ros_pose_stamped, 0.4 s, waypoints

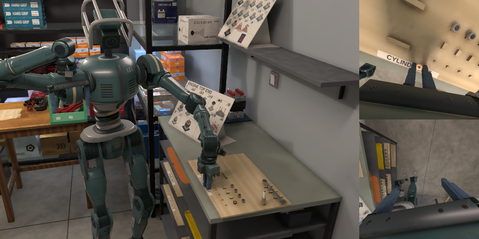R 359 -298 418, 0 0 -100, 0 -100 0, 110. L 593 173 20, 0 0 -100, 99 -15 0, 16. Base. Camera 1484 -619 842, -75 53 -40, 58 82 1
right_pose: {position: {x: 0.3591, y: -0.2984, z: 0.4178}, orientation: {x: -1.000, y: 0.000, z: 0.000, w: 0.000}}
right_gripper: {position: 0.1100}
left_pose: {position: {x: 0.5928, y: 0.1727, z: 0.0200}, orientation: {x: 0.759, y: 0.651, z: -0.001, w: 0.001}}
left_gripper: {position: 0.0157}
base: {forward: 0.0000, left: 0.0000, turn_left: 0.000}

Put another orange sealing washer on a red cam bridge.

right_pose: {position: {x: 0.3595, y: -0.2983, z: 0.4176}, orientation: {x: -1.000, y: 0.000, z: 0.001, w: 0.000}}
left_pose: {position: {x: 0.5922, y: 0.1732, z: 0.0279}, orientation: {x: 0.759, y: 0.651, z: -0.001, w: 0.002}}
left_gripper: {position: 0.0088}
